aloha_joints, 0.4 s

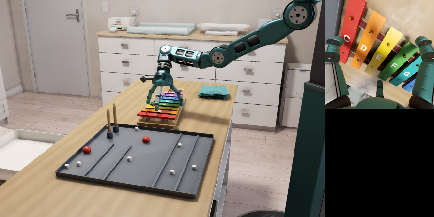R joints -31 52 43 49 -105 85, 475 357 844, -12 10 -99, 71 -69 -16, 148, tips 0 -93 147, 81 47 147, -81 47 147. Torso joints 625. Base. Camera -761 1054 1366, 81 -46 -35, -49 -87 0
[-0.543, 0.901, 0.751, 0.852, -1.829, 1.475, 1.00, 0.000, -0.093, 0.147, 0.081, 0.047, 0.147, -0.081, 0.047, 0.147, 0.625, 0.000, 0.000, 0.000]

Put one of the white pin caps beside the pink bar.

[-0.562, 0.854, 0.913, 0.869, -1.880, 1.581, 1.00, 0.000, -0.080, 0.153, 0.070, 0.040, 0.152, -0.071, 0.041, 0.152, 0.625, 0.000, 0.000, 0.000]
